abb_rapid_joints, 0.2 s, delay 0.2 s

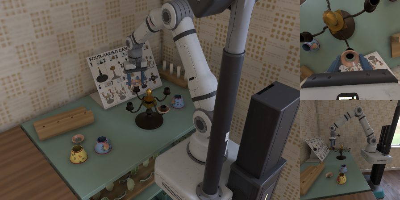R joints 6 30 100 0 50 16, 596 -55 182, 0 0 -100, 38 93 0, 57. Torso joints 478. Base. Camera -419 694 928, 64 -53 -56, -64 -77 -1
MoveAbsJ [5.8,29.9,100.4,0.1,49.6,16.3], vmax, fine, tool0;
g_MoveTo 57.3;
Set_torso [477.6];
Set_base [0.0,0.0,0.0];

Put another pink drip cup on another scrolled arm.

MoveAbsJ [5.9,30.2,100.8,0.1,49.0,16.2], vmax, fine, tool0;
g_MoveTo 54.4;
